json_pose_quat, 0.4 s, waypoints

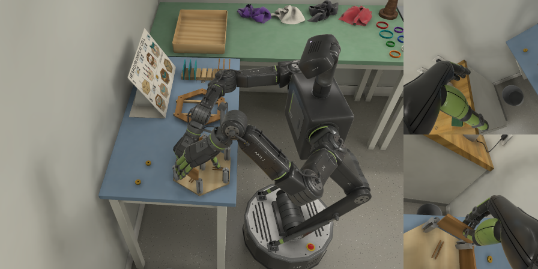R 560 113 1010, 6 -2 -100, 66 75 2, 2, tips 16 39 125, 24 55 126, 6 56 126, -10 43 56, -21 40 52. L 523 341 1286, -1 0 -100, -100 0 1, 96, tips 15 12 123, 21 -106 124, 4 -106 125, -13 -107 122, -28 -104 102. Base. Camera 549 1027 2207, -4 -67 -75, -100 9 -3
{"right": {"position": [0.560, 0.113, 1.010], "rotation": [0.031, 0.352, 0.935, 0.000], "gripper": 0.002, "thumb": [0.016, 0.039, 0.125], "index": [0.024, 0.055, 0.126], "middle": [0.006, 0.056, 0.126], "ring": [-0.010, 0.043, 0.056], "little": [-0.021, 0.040, 0.052]}, "left": {"position": [0.523, 0.341, 1.286], "rotation": [0.004, 0.707, -0.707, -0.005], "gripper": 0.096, "thumb": [0.015, 0.012, 0.123], "index": [0.021, -0.106, 0.124], "middle": [0.004, -0.106, 0.125], "ring": [-0.013, -0.107, 0.122], "little": [-0.028, -0.104, 0.102]}, "base": [0.000, 0.000, 0.000]}

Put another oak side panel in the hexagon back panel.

{"right": {"position": [0.566, 0.111, 0.976], "gripper": 0.000, "thumb": [0.016, 0.049, 0.121], "index": [0.023, 0.049, 0.124], "middle": [0.006, 0.051, 0.123], "little": [-0.021, 0.040, 0.053]}, "left": {"rotation": [0.000, 0.707, -0.707, 0.000]}, "base": [0.001, 0.000, 0.000]}
